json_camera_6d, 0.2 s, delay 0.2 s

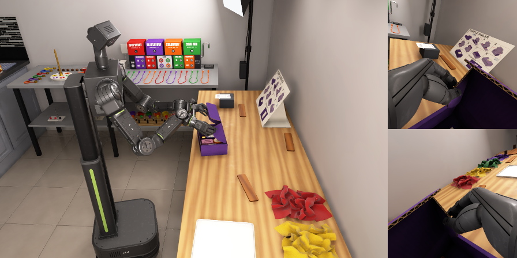R 116 -1 1698, 80 23 55, 43 41 -81, 0, tips 16 34 103, 18 48 107, 3 44 105, -10 41 100, -23 41 91. L 99 -104 1876, 85 52 6, -27 53 -80, 0, tips 16 -34 103, 18 -48 106, 5 -46 106, -10 -40 101, -23 -41 92. Base. Camera 1037, -3 -86 -51
{"right": {"position": [0.116, -0.001, 1.698], "rotation": [0.413, -0.881, -0.231, 0.427, 0.411, -0.805], "gripper": 0.000, "thumb": [0.016, 0.034, 0.103], "index": [0.018, 0.048, 0.107], "middle": [0.003, 0.044, 0.105], "ring": [-0.010, 0.041, 0.100], "little": [-0.023, 0.041, 0.091]}, "left": {"position": [0.099, -0.104, 1.876], "rotation": [0.453, -0.666, -0.593, -0.268, 0.533, -0.803], "gripper": 0.000, "thumb": [0.016, -0.034, 0.103], "index": [0.018, -0.048, 0.106], "middle": [0.005, -0.046, 0.106], "ring": [-0.010, -0.040, 0.101], "little": [-0.023, -0.041, 0.092]}, "base": [0.000, 0.000, 0.000]}

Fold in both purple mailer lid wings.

{"right": {"position": [0.096, 0.017, 1.714], "rotation": [0.335, -0.910, -0.244, 0.446, 0.381, -0.810], "gripper": 0.000, "thumb": [0.011, 0.049, 0.096], "index": [0.016, 0.027, 0.098], "middle": [0.004, 0.040, 0.103], "ring": [-0.010, 0.041, 0.100], "little": [-0.023, 0.041, 0.092]}, "left": {"position": [0.080, -0.080, 1.881], "rotation": [0.372, -0.688, -0.623, -0.290, 0.552, -0.782], "gripper": 0.000, "thumb": [0.011, -0.051, 0.095], "index": [0.016, -0.032, 0.099], "middle": [0.004, -0.037, 0.102], "ring": [-0.010, -0.039, 0.101], "little": [-0.023, -0.041, 0.092]}, "base": [0.000, 0.000, 0.000]}
